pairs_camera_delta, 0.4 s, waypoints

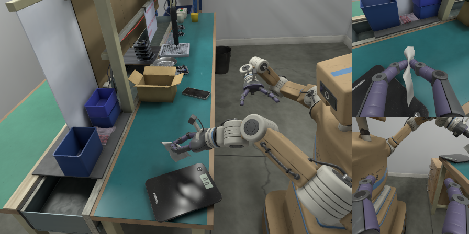R 360 -67 1082, -1 66 -75, -99 9 9, 126, tips 0 -74 146, 0 74 147. L 0 91 845, -70 19 69, 49 -57 65, 0, tips 0 6 147, 0 -10 147. Camera 1453, -9 -79 -61

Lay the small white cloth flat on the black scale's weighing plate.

R: position x=+0 y=+0 z=+0 rotation rx=+0.1 ry=+0.0 rz=+0.1 | L: position x=+23 y=+50 z=-56 rotation rx=-2.3 ry=-2.6 rz=-5.3 thumb thumb_x=+0 thumb_y=-14 thumb_z=-7 index index_x=+0 index_y=+19 index_z=-9
